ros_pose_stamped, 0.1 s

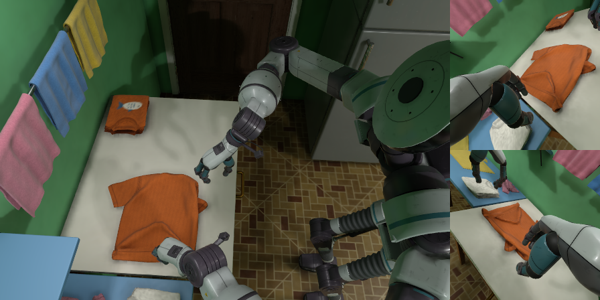R 600 -113 936, 1 0 -100, 93 36 1, 49, tips 21 23 153, 30 93 155, 6 93 154. L 702 200 928, 2 0 -100, -89 45 -2, 47, tips 21 -25 153, 30 -92 155, 6 -92 154. Base. Camera 559 520 1963, 1 -59 -81, -100 -4 1
right_pose: {position: {x: 0.6000, y: -0.1131, z: 0.9355}, orientation: {x: 0.565, y: 0.825, z: 0.000, w: 0.004}}
right_gripper: {position: 0.0492}
right_thumb: {thumb_x: 0.0214, thumb_y: 0.0234, thumb_z: 0.1529}
right_index: {index_x: 0.0298, index_y: 0.0928, index_z: 0.1546}
right_middle: {middle_x: 0.0060, middle_y: 0.0931, middle_z: 0.1544}
left_pose: {position: {x: 0.7023, y: 0.2005, z: 0.9285}, orientation: {x: -0.522, y: 0.853, z: -0.006, w: 0.007}}
left_gripper: {position: 0.0471}
left_thumb: {thumb_x: 0.0213, thumb_y: -0.0246, thumb_z: 0.1528}
left_index: {index_x: 0.0297, index_y: -0.0919, index_z: 0.1545}
left_middle: {middle_x: 0.0057, middle_y: -0.0924, middle_z: 0.1542}
base: {forward: 0.0000, left: 0.0000, turn_left: 0.000}

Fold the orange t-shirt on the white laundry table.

right_pose: {position: {x: 0.6007, y: -0.1073, z: 0.9300}, orientation: {x: 0.544, y: 0.839, z: 0.008, w: 0.017}}
right_gripper: {position: 0.0476}
right_thumb: {thumb_x: 0.0214, thumb_y: 0.0240, thumb_z: 0.1529}
right_index: {index_x: 0.0299, index_y: 0.0918, index_z: 0.1546}
right_middle: {middle_x: 0.0060, middle_y: 0.0926, middle_z: 0.1543}
left_pose: {position: {x: 0.6910, y: 0.1964, z: 0.9235}, orientation: {x: -0.489, y: 0.872, z: -0.017, w: 0.032}}
left_gripper: {position: 0.0300}
left_thumb: {thumb_x: 0.0213, thumb_y: -0.0347, thumb_z: 0.1528}
left_index: {index_x: 0.0297, index_y: -0.0821, index_z: 0.1546}
left_middle: {middle_x: 0.0057, middle_y: -0.0826, middle_z: 0.1542}
base: {forward: 0.0001, left: -0.0001, turn_left: 0.000}
